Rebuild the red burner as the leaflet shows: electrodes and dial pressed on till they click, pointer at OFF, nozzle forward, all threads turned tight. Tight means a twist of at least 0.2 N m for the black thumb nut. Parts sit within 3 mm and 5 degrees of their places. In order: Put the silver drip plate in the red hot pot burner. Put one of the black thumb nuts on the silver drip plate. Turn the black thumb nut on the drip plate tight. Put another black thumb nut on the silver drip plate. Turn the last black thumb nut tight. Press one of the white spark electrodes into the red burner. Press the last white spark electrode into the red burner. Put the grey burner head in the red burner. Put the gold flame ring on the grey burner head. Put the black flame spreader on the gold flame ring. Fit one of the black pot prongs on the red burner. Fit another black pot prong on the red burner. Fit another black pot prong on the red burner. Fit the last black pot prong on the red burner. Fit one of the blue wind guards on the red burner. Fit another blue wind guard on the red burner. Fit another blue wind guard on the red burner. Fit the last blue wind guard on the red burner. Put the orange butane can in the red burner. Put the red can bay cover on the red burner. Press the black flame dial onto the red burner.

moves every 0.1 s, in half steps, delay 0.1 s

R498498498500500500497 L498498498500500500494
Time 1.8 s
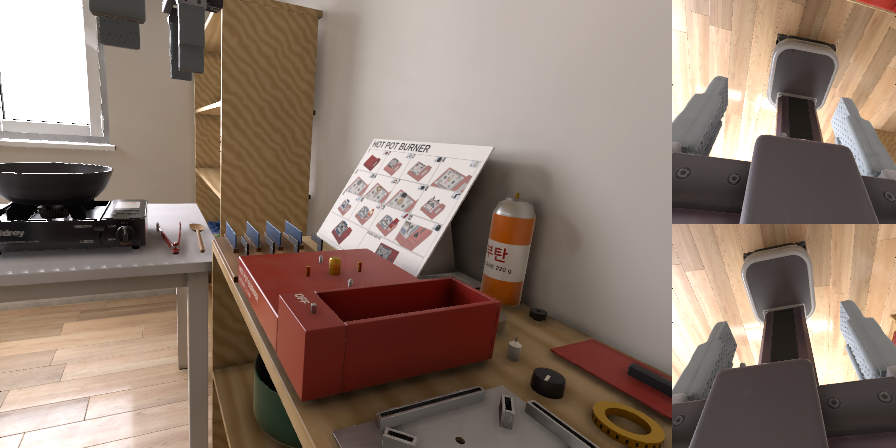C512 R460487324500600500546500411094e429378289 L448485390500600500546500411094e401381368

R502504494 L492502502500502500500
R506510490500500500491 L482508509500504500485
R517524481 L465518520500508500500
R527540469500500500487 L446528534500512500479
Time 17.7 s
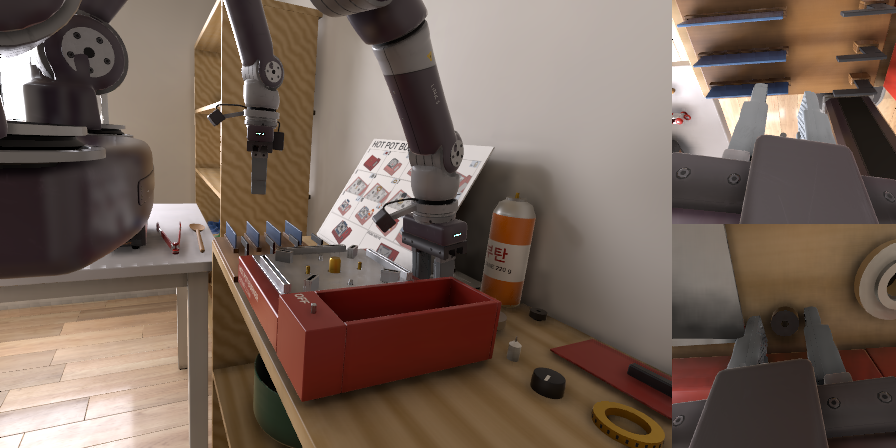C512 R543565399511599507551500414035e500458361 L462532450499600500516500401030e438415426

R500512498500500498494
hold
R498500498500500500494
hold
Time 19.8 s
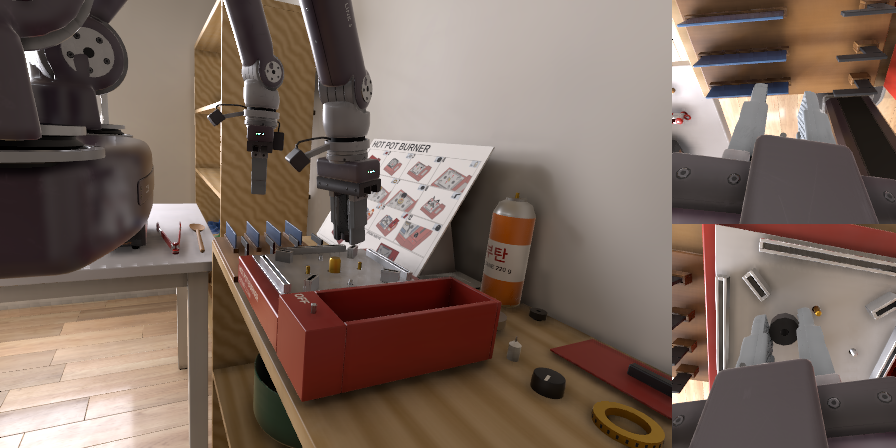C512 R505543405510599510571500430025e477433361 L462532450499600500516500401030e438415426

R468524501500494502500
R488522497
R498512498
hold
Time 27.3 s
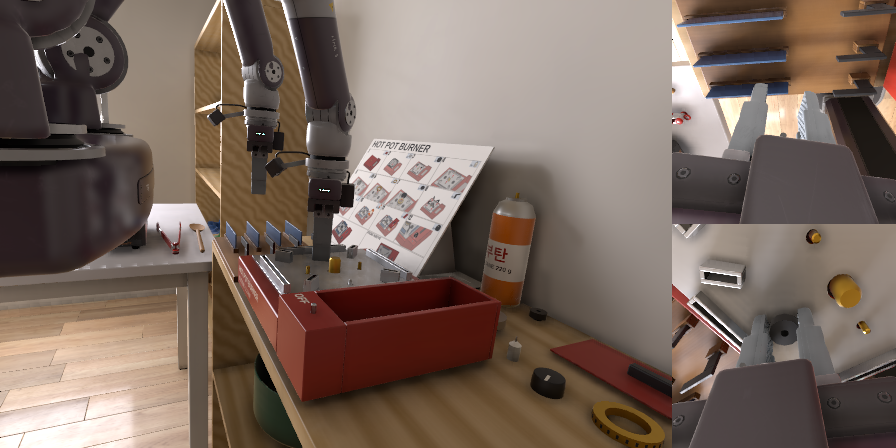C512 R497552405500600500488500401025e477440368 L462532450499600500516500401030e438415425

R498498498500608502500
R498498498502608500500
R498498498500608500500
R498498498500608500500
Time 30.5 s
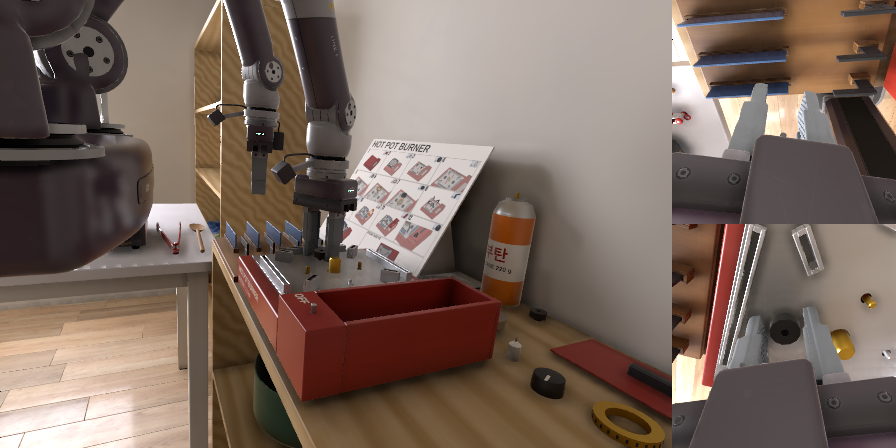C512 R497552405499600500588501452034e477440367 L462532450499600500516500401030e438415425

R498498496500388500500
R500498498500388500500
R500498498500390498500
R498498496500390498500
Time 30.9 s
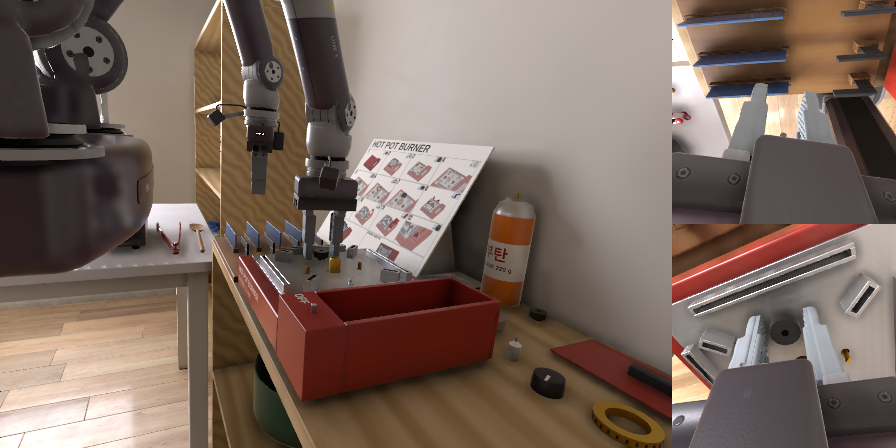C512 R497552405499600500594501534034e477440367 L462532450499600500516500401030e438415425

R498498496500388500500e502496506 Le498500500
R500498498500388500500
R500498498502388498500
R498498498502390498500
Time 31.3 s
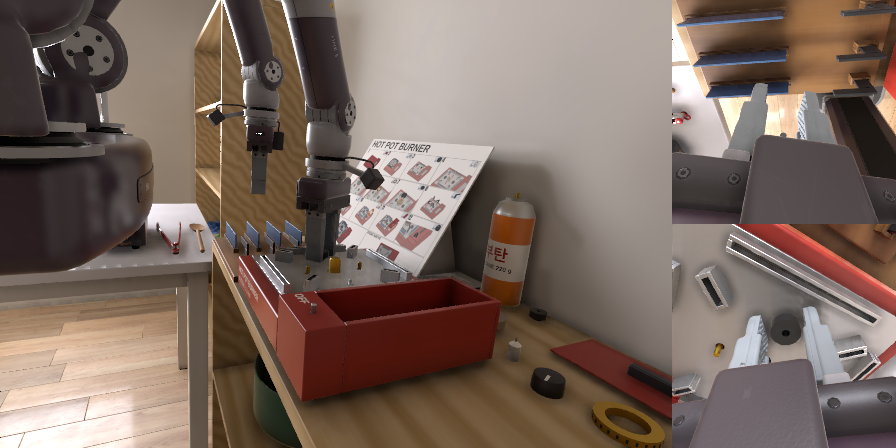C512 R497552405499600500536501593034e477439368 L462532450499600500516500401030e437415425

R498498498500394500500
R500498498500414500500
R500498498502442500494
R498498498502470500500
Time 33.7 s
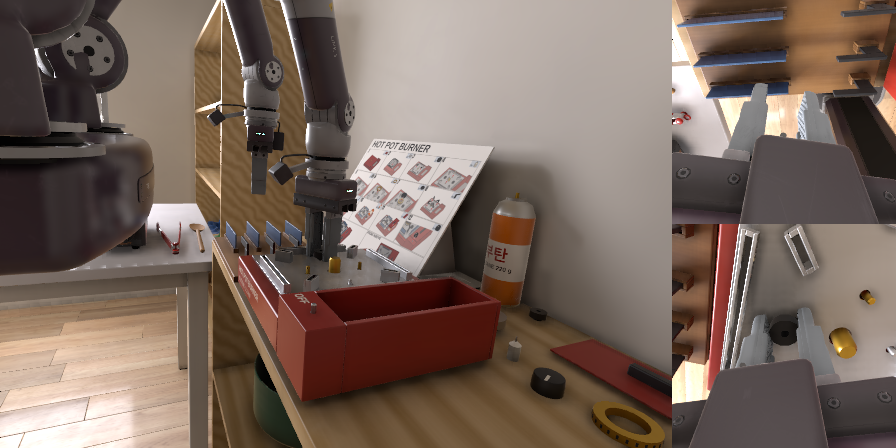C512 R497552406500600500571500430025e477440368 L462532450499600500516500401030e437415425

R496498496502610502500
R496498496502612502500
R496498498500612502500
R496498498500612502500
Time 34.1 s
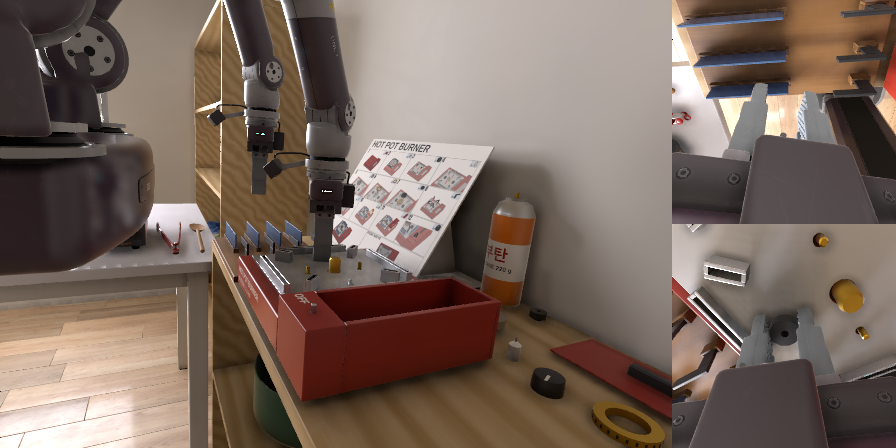C512 R497552405500600500494500400025e477440367 L462532451499600500516500401030e437415425

R496498498502612502500
R496498498500610502500
R498498498500610500500
R498498498500612500500
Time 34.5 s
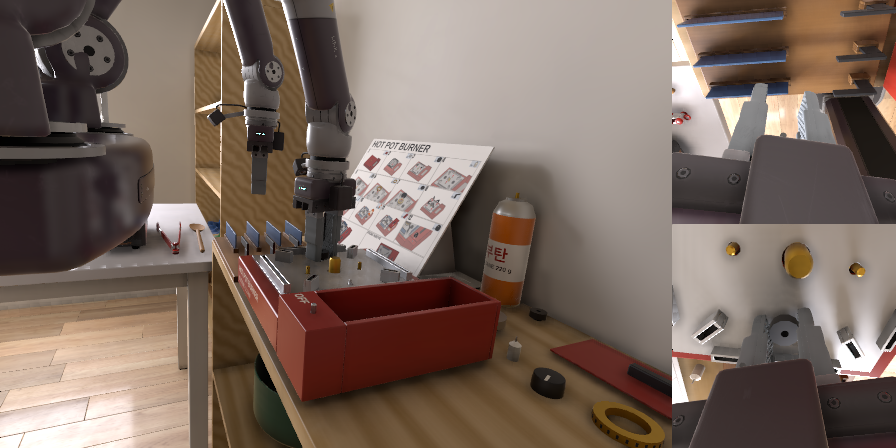C512 R497552405500600500421500438025e477440367 L462532450499600500516500401030e437415425

R498498498500608502500
R498498498500584500500
R498498498500558500500
R498498498500530500500
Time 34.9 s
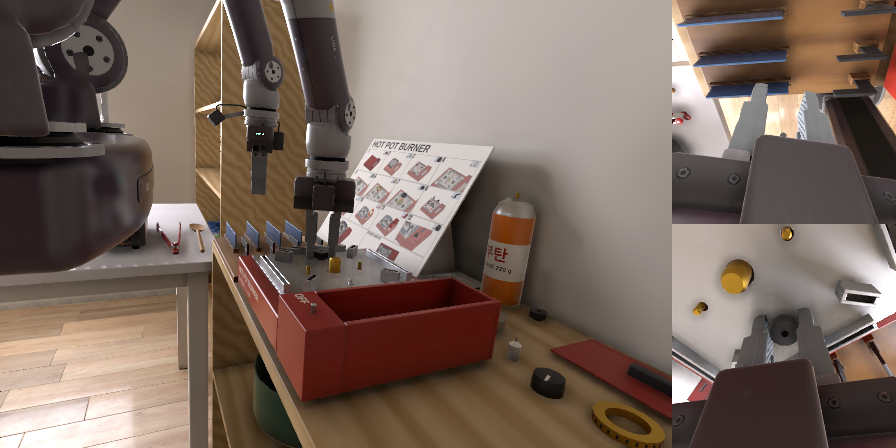C512 R497552405500600500401500510025e477440367 L462532450499600500516500401030e437415425

R498498498500510500500
hold
hold
R498498498500498500510
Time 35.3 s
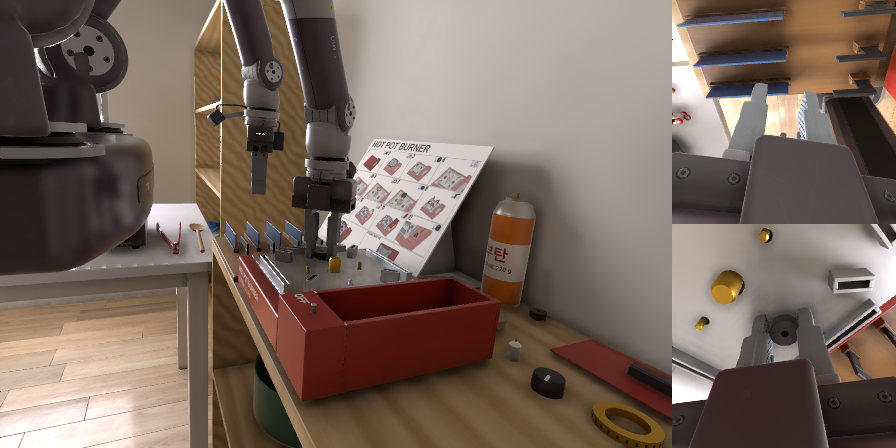C512 R497552405500600500403500524025e477440367 L462532450499600500516500401030e437415425

R498498498500500500509
hold
hold
R500498498502488500500
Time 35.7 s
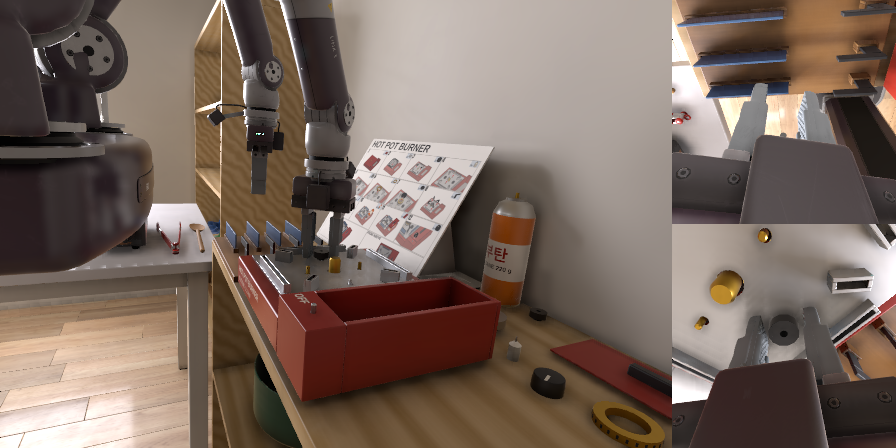C512 R497552405500600500403500524034e476440367 L462532450499600500516500401030e437415425

R500498498502468500500
R500498498500440500500
R498500498500412500500
R498500498500394500500
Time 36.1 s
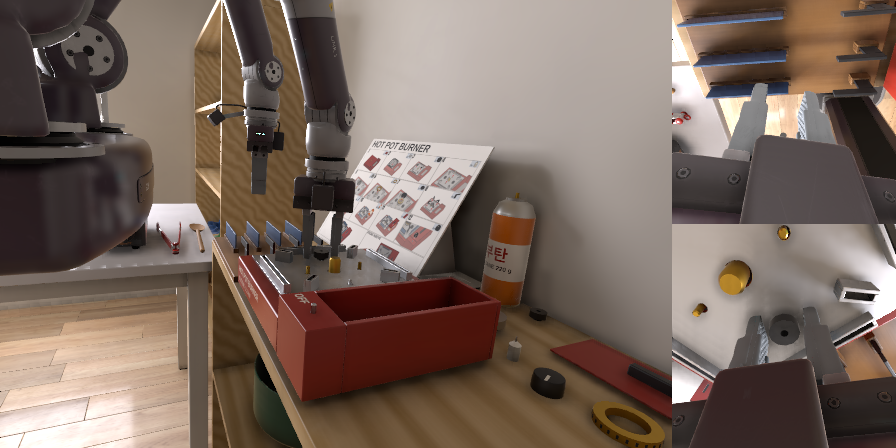C512 R497552405500600500400500499034e477440367 L462532450499600500516500401030e437415425

R500498498500388500500
R500498498500388500500
R498498496502390500500
R498498496502390500500
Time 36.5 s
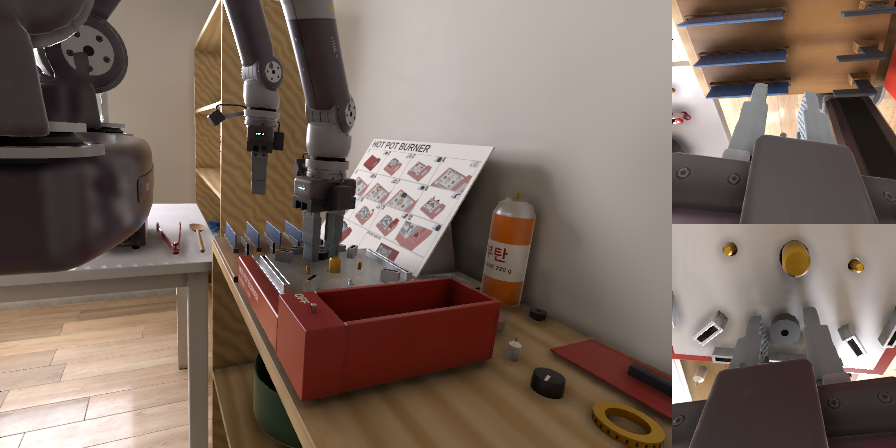C512 R497552406499600500433499426034e477440367 L462532450499600500516500401030e437415425

R500498498500388498500
R500498498500388498500
R498498498500388500500
R498498498500388500500
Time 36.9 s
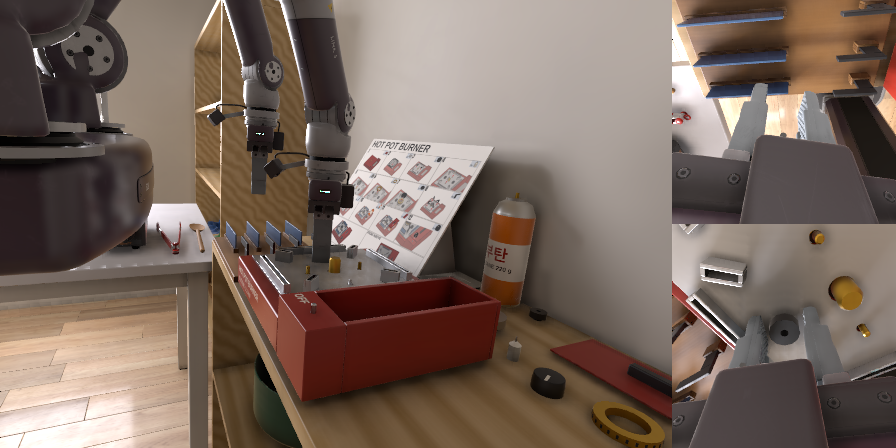C512 R497552405500600500512500401034e477440367 L462532450499600500516500401030e437415425

R500498498500390500500
R500498498500390500500e504496506 Le498500500
R498498498500388498500
R498500498502388498500
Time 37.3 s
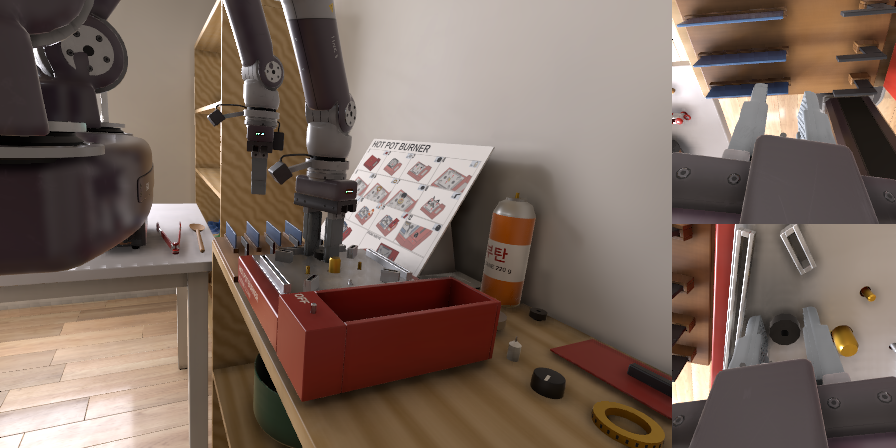C512 R497552405499600500583501444034e477440368 L462532450499600500516500401030e437415425

R500500498500388500500
R500498496500388500500
R500498498500390500500
R498498498500390498500
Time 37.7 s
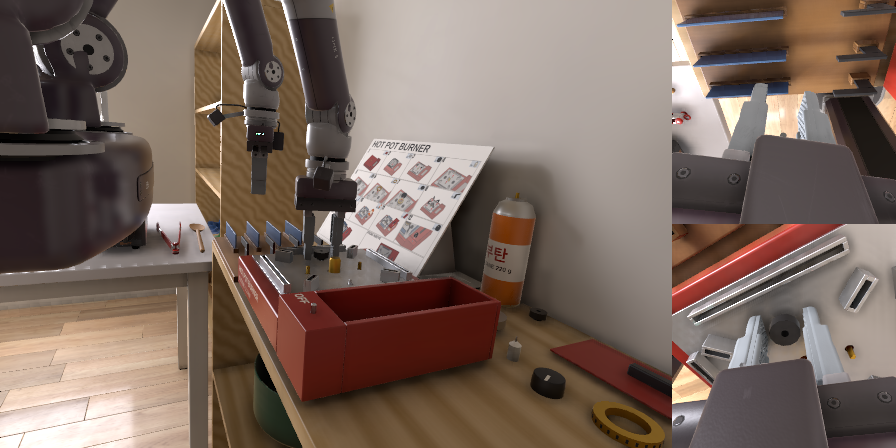C512 R497552405499600500597501526034e477440368 L462532450499600500516500401030e437415425

R498498498502388498500
R498498498502388500500
R500498498500390500500
R500498498500390498500
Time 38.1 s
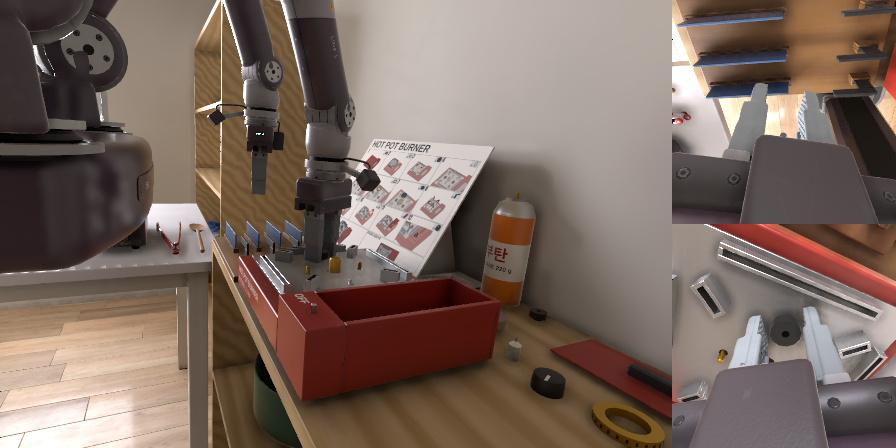C512 R496552405499600500544500590034e477440368 L462532450499600500516500401030e437415425

R500498496502388498500
R498498496502402500500
R498498498500428500500
R500498498500456500494
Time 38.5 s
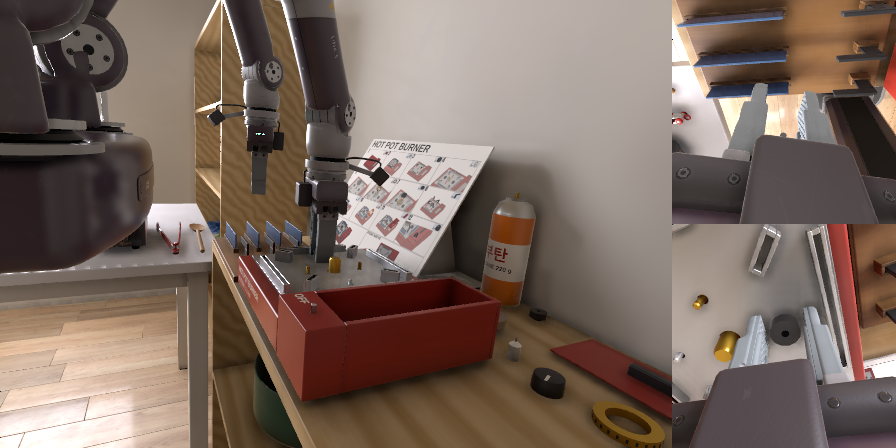C512 R497552405499600500466499594034e477440368 L462532450499600500516500401030e437415425

R500498498500482500500
hold
R498498498500500500494
hold
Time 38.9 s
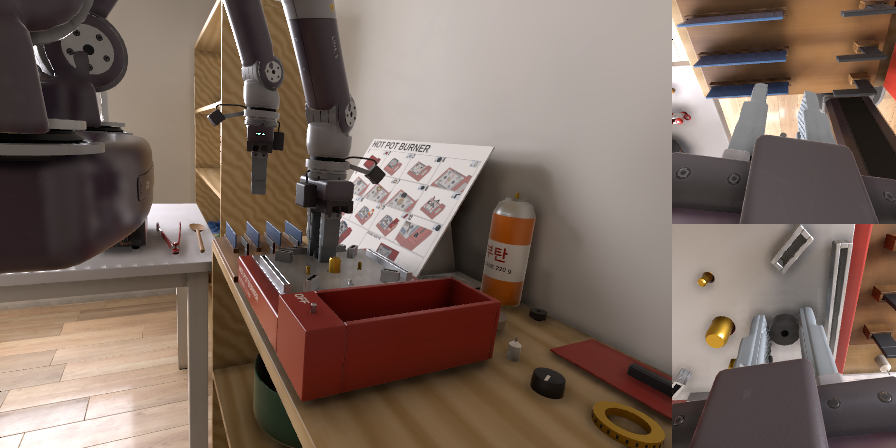C512 R497552405499600500448500585028e477440368 L462532450499600500516500401030e437415425

R498498498500502500494
hold
hold
R498498498500510500500
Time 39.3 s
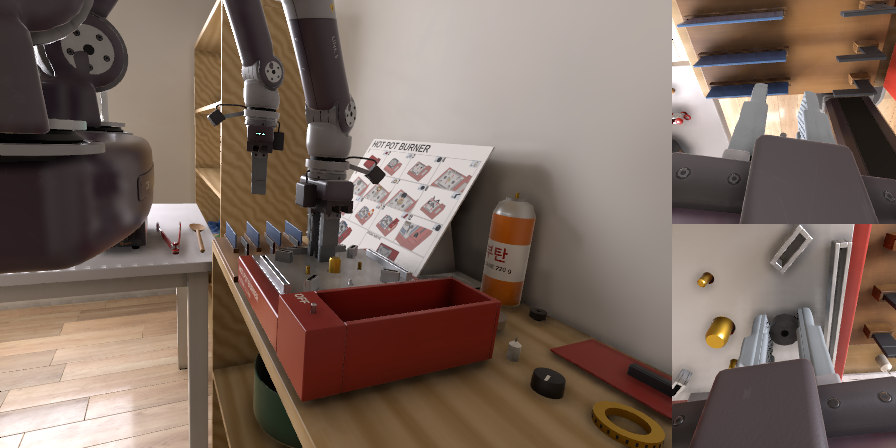C512 R497552405499600500448500585025e477440368 L462532450499600500516500401030e437415425

R498498498500532500500
R498498498500560500500
R498498498500588500500
R498498498500604500500
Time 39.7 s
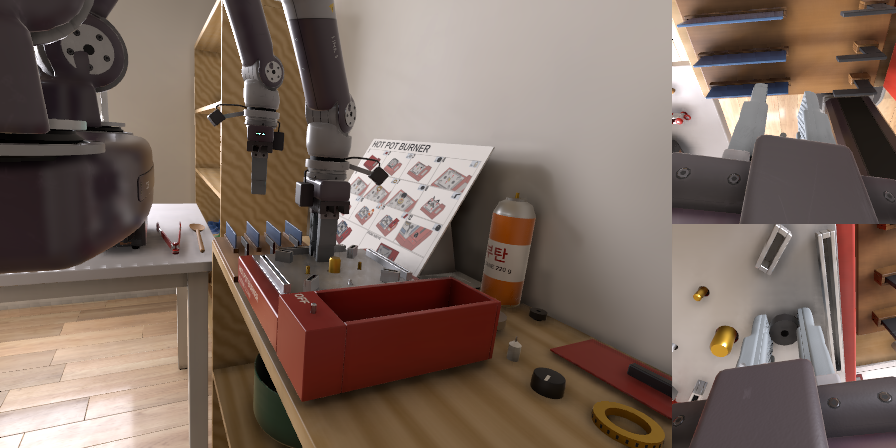C512 R497552405499600500471500596025e477440368 L462532450499600500516500401030e437415425

R498498498500610500500
R498498498500612500500
R498498498500612500500
R498498498500612502500
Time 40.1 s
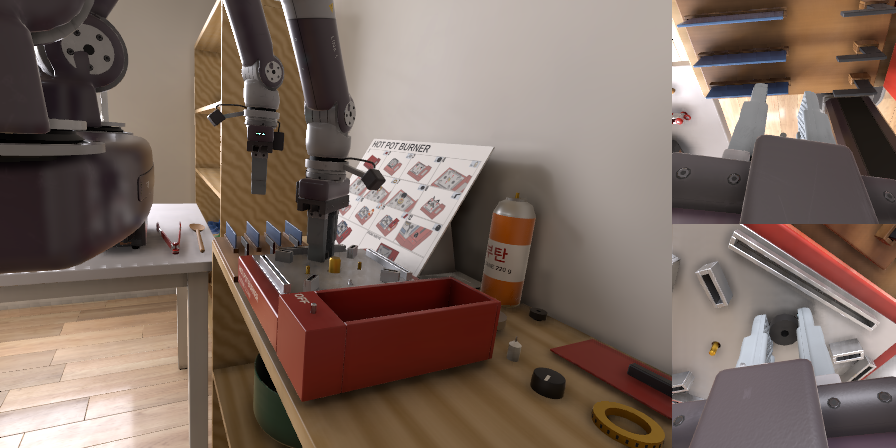C512 R497552405500600500550500586025e477440368 L462532450499600500516500401030e437415425

R498498498500612502500
R498498498500612502500
R498498496500610502500
R498498496500610502500
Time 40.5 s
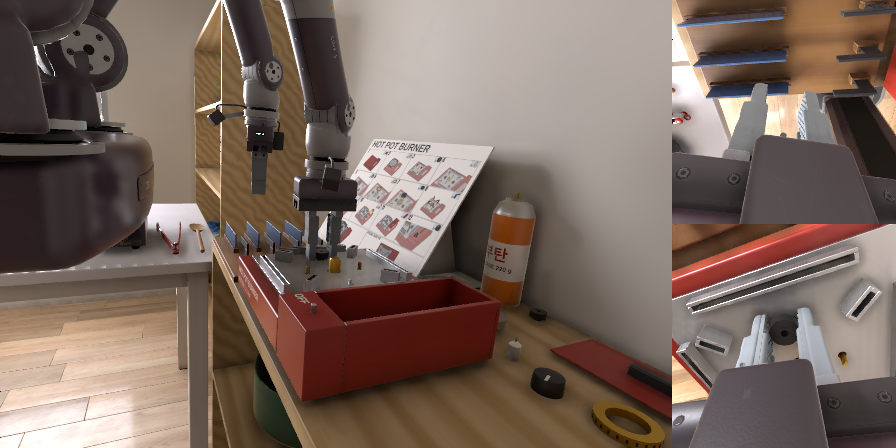C512 R497552405500600500598500519025e477440368 L462532450499600500516500401030e437415425

R498498496500612502500
R498498498500612502500
R498498498500612502500
R498498498502612502500
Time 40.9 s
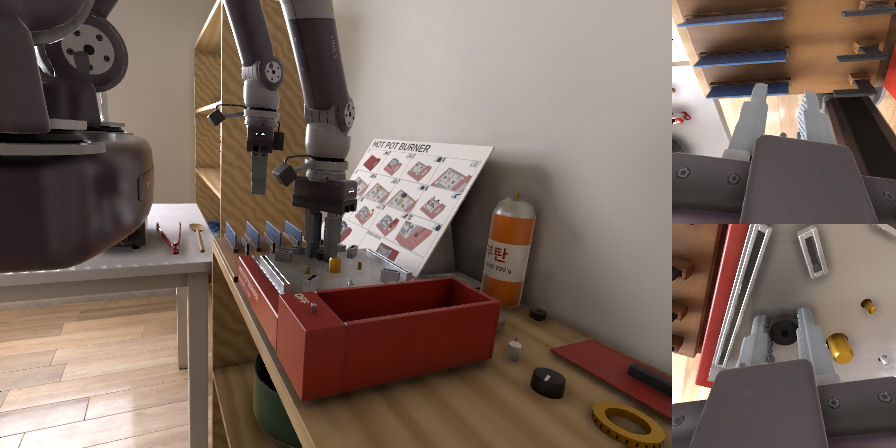C512 R497552405500600500579500439025e477440368 L462532451499600500516500401030e437415425

R498498498502612502500
R498498498502612502500
R498498498500612502500
R498498498500610500500
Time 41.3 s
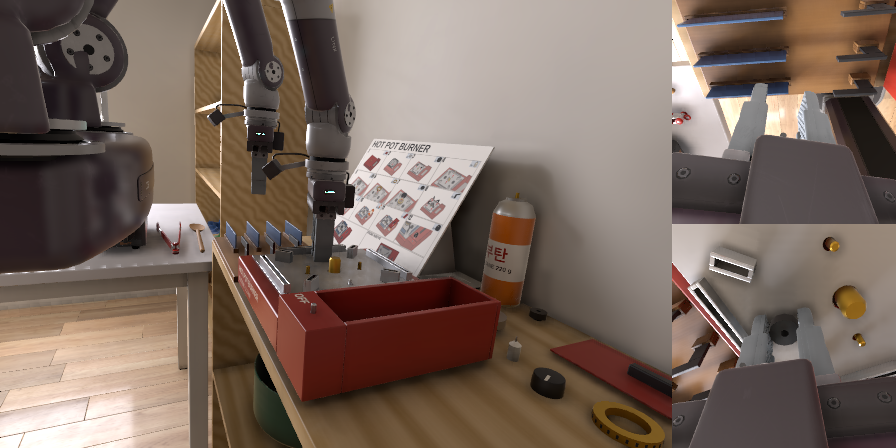C512 R497552405500600500505500400025e477440368 L462532450499600500516500401030e437415425

R498498498500610500500
R498498498500612500500
R498498498500612500500
R498498498500610500500
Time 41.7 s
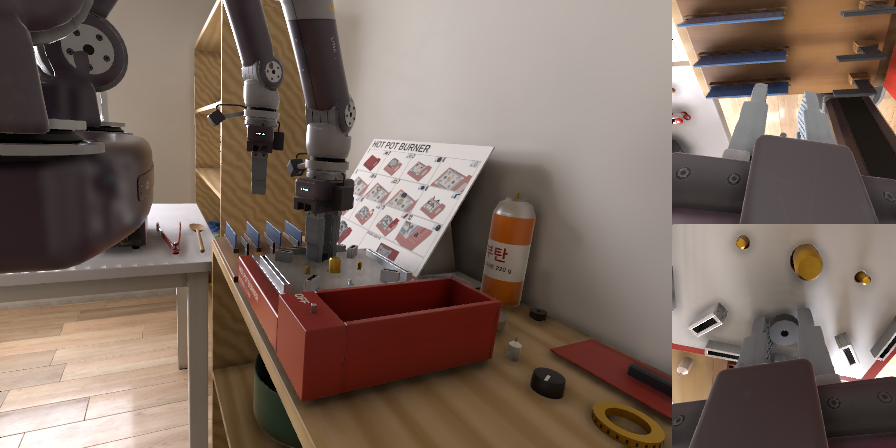C512 R497552405500600500428500430025e477440368 L462532450499600500516500401030e437415425

R498498498500610500500
R498498498500598500500
R498498498502574502500
R498498498502544500500
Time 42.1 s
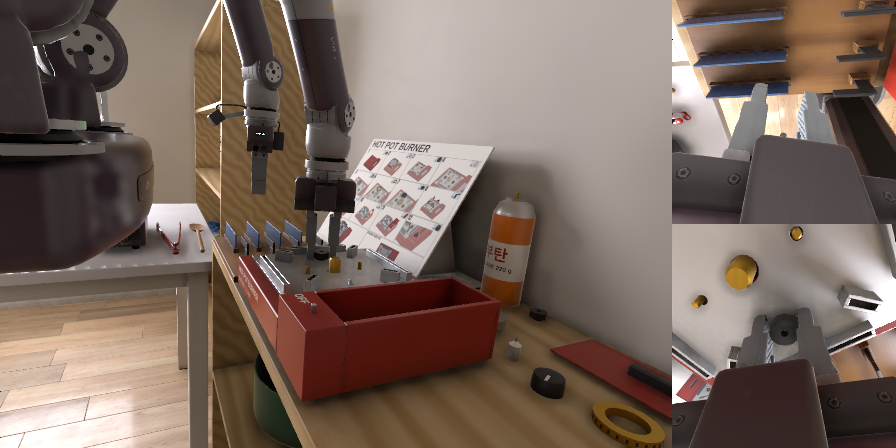C512 R497552405500600500400500504025e477440368 L462532450499600500516500401030e437415425

R498498498500518500500
hold
hold
R498498498500500500510
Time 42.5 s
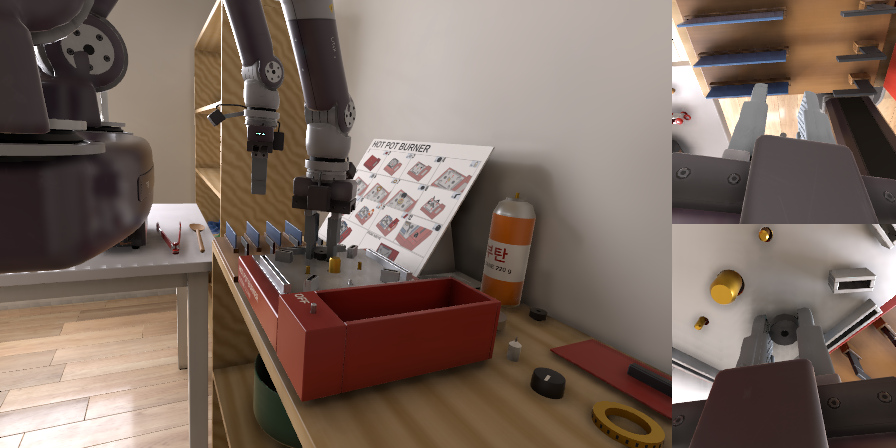C512 R497552405500600500403500524025e477440367 L462532450499600500516500401030e437415425

R498498498500500500509
hold
hold
R500498496500496500500
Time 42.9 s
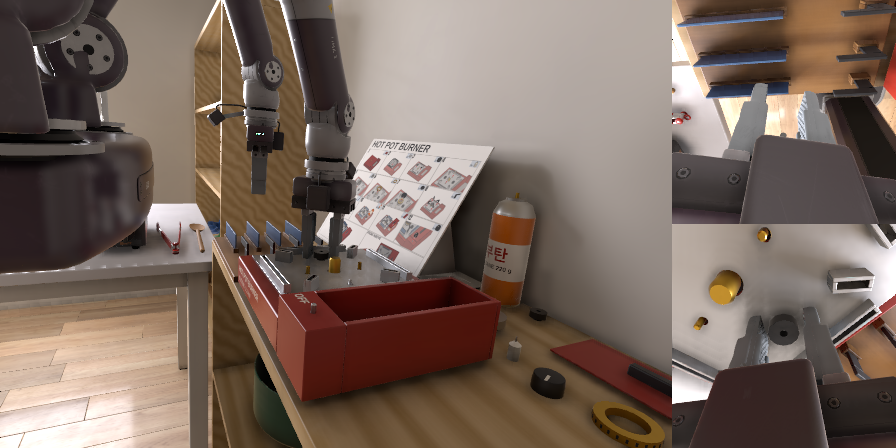C512 R497552405500600500403500524034e477440367 L462532450499600500516500401030e437415425

R500498496500478500500
R500498498500454500500
R498498498500426500500
R498498498500402500500
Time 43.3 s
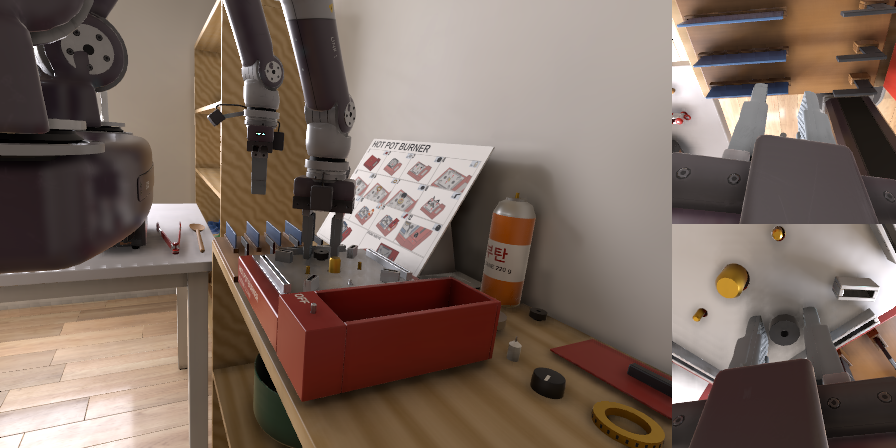C512 R497552405500600500400500506034e477440367 L462532450499600500516500401030e437415425

R498498498502390500500
R500500498502388500500
R500498498500390498500
R500498498500390498500
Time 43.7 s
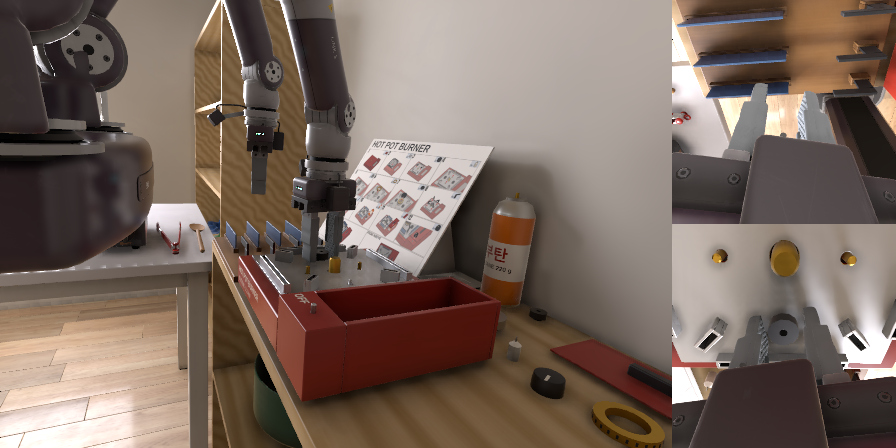C512 R497553405499600500426500433034e477440367 L462532450499600500516500401030e437415425

R498498498500388500500
R498498498500388500500
R500498496500388500500
R500498496500388500500
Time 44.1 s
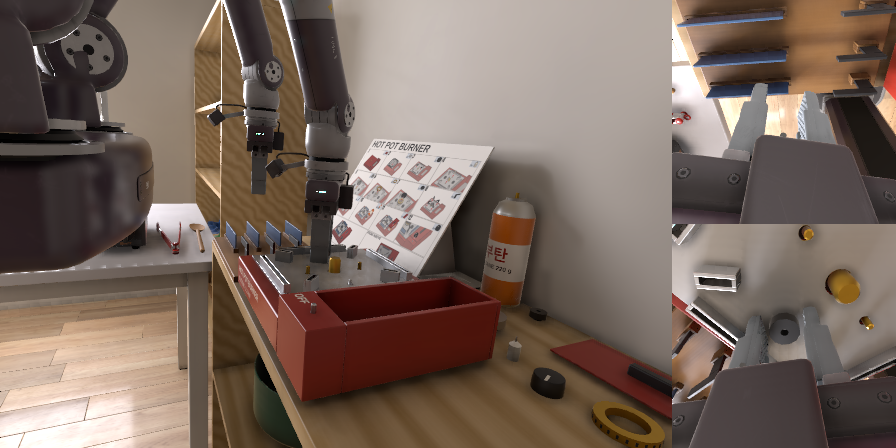C512 R497552405500600500502500400034e476440367 L462532450499600500516500401030e437415425

R498498498500390500500
R498498498500390500500
R500498498500388500500
R500498498502388498500
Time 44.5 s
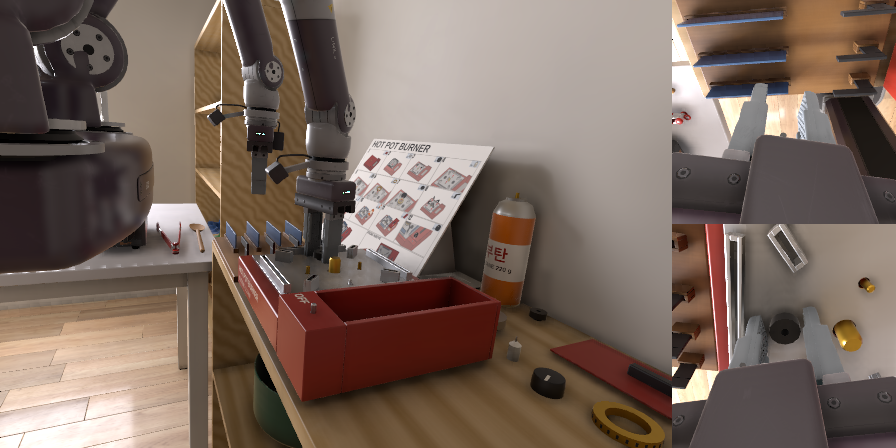C512 R497552405499600500576500435034e477440367 L462532450499600500516500401030e437415425

R498500498502388498500
R498498498500388500500
R500498498500390500500
R500498498500390498500
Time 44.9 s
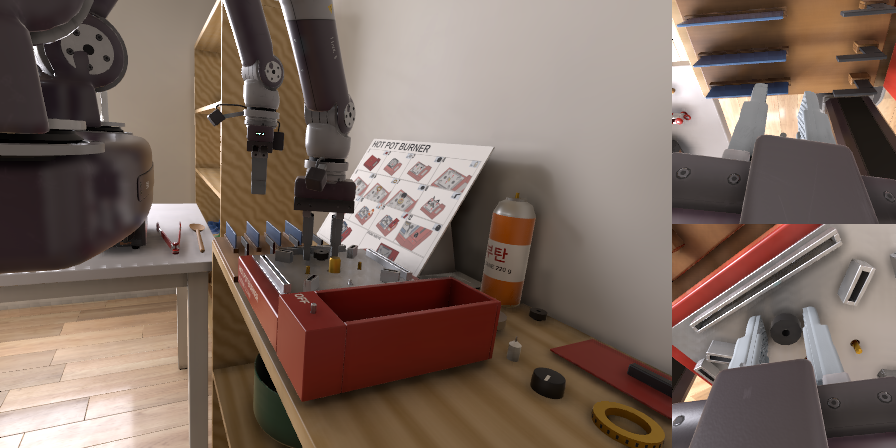C512 R496553405499600500599501515034e477440367 L462532450499600500516500401030e437415425

R500498498500388498500
R498498498500388500500
R498498496502390500500
R500498498502390498500
